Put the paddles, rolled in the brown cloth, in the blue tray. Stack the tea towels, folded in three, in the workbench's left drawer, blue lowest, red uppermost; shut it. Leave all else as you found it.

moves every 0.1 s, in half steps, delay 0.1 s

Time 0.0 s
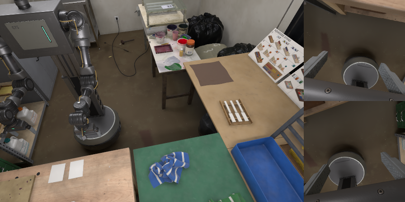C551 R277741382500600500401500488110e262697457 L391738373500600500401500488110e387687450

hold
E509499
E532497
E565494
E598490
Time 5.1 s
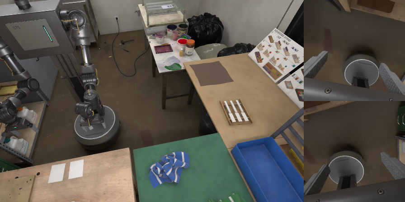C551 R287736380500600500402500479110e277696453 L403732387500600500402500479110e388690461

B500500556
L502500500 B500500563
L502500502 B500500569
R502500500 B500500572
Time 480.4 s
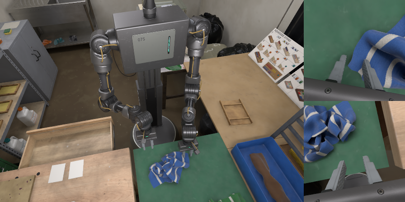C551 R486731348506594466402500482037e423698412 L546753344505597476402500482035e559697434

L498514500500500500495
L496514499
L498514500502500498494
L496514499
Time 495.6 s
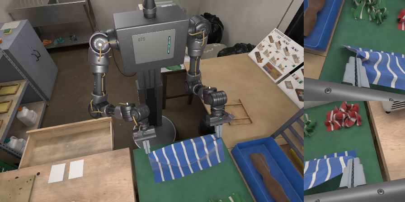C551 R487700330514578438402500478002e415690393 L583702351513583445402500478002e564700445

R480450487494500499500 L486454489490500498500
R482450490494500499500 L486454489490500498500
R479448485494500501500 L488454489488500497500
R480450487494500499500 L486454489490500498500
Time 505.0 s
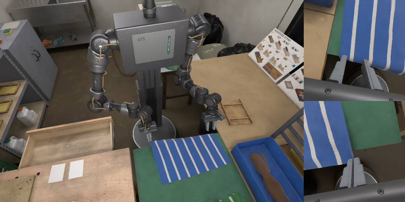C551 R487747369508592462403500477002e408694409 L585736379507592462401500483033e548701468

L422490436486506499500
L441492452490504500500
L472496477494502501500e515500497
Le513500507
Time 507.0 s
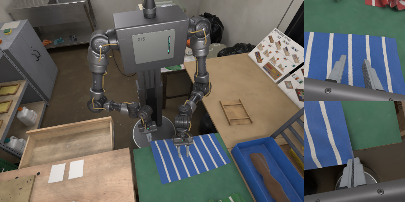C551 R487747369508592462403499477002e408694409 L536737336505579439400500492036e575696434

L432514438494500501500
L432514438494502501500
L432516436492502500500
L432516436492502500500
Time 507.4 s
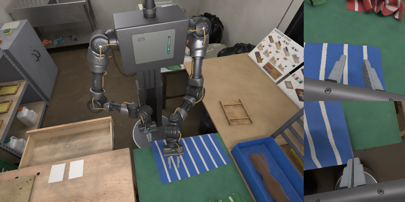C551 R487747369508592462403500477002e408694409 L519741320505576435400500493036e556690418

L440514446e436458445
L466508470498500500500e467472464
hold
hold
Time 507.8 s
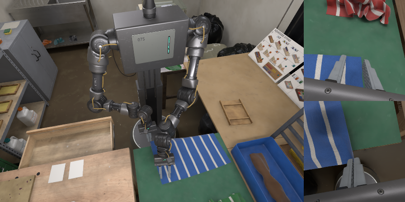C551 R487747368508592462403500477002e408695409 L510744310505573432400501493036e547684410

hold
hold
L498500500
L497500497
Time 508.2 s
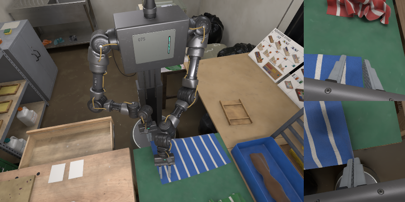C551 R488747369508592462403499477002e408694409 L510744311505573432400500493036e547684410

hold
hold
hold
hold
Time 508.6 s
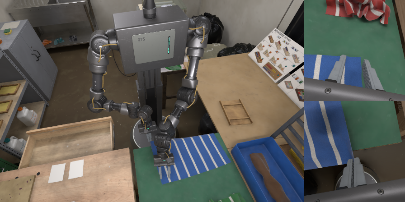C551 R487747369508592462403500477002e408694409 L509744310505573432400500493036e547684410

hold
hold
hold
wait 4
Le509496496
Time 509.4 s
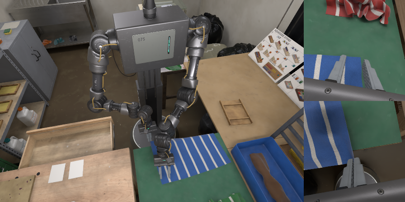C551 R487747369508592462403500477002e408694409 L509744310505573432400500493036e547684410

Le524490483
Le534486475
Le537482471
L500500500e533478471
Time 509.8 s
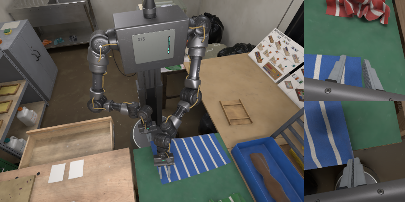C551 R487747369508592462403500477002e408694409 L509744310505573432400500493036e553681405

L500500500e529474470
Le523472468
L499506496e508474473
L496518483e478480481
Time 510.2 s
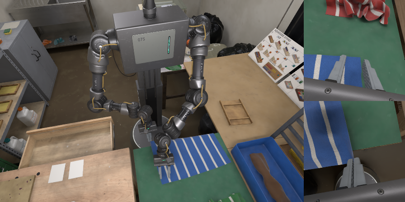C551 R487747369508592462403500477002e408694409 L509744310505573432400501493036e557677400

L492528474e450482487
L490530469e433478489
L493524476e434478491
L496516491
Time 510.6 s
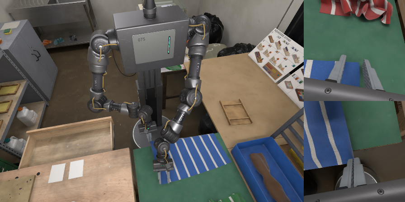C551 R487747369508592462403500477002e408694409 L508750304505573432400500493036e548672397

L500510500
L502508502
L502508500500500500494
L504504499
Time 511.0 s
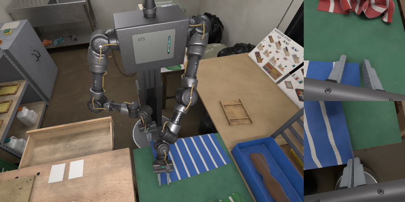C551 R487747369508592462403500477002e408694409 L508752304505573432400500493036e541670396

L506504499500502500489
L506504499
L506504501500500500492
L508504500
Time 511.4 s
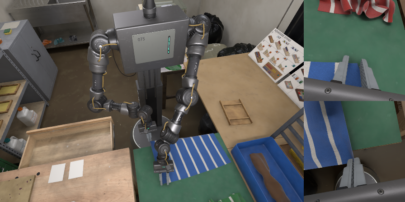C551 R487747369508592462403500477002e408694409 L509752304505573432400501493018e543671396

L506504501502500502494
L508504502
L508504500500500500494
L512504501500500500494
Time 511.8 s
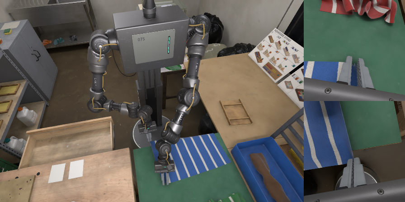C551 R487747369508592462403500477002e408694409 L510752304505573432400500493005e545672397

L510504502
hold
hold
hold
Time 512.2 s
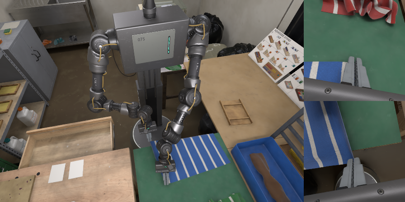C551 R487747369508592462403500477002e408694409 L511752304504573432400499494003e547672397

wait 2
L503492503
L505480505
L503472507500500500495
L501472506
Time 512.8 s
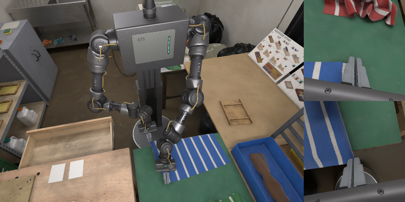C551 R487747369508592462403500477002e408694409 L512749305504573432400500493003e550673397

L499484504
L500494502
hold
hold
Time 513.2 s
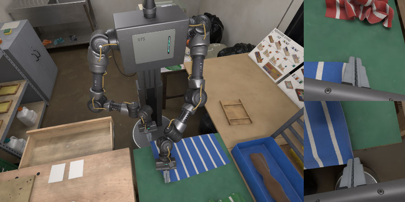C551 R487747369508592462403500477002e408694409 L512746306504573432400500494002e555674397

hold
hold
hold
hold
hold
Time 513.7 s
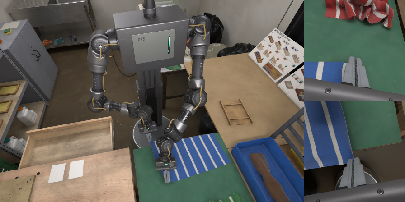C551 R487747369508592462403500477002e408694409 L512746306504573432400500494002e555674397

hold
L500500500
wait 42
R495482495498492502500 L515484507499490504500
R492466490495486505500 L529466515498480508500
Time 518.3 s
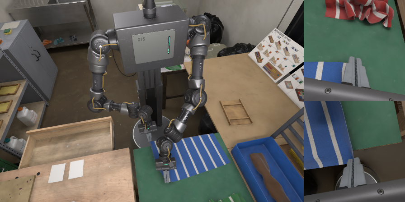C551 R487746368509592462403499475002e407694408 L512745306505573432400499491002e556674398

R490458488494482507500 L537458518499478512500
R492458488496482507500 L537460518499478512500
R490460490496484507500 L537462518498478510500e544506512
R490460490494484509500 L535460518498476510500
